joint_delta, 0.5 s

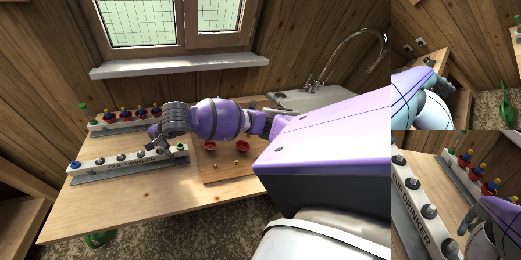R joints 64 55 -48 128 34 -84 58, 470 -188 63, 0 0 -100, 100 0 0, 20, tips 16 22 107, 17 70 108, 7 45 65, -10 42 57. L joints 128 89 -63 121 91 -92 32, 400 361 341, 0 0 -100, -100 0 0, 96, tips 15 12 123, 21 -106 124, 4 -106 125, -13 -107 122. Torso joints 428. Base. Head -44 44. Camera 147 -57 474, 52 -50 -70, -69 -72 0

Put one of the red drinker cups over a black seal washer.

R535500524518545456493504t500498500i499504500m500499509r500498509 B500500500
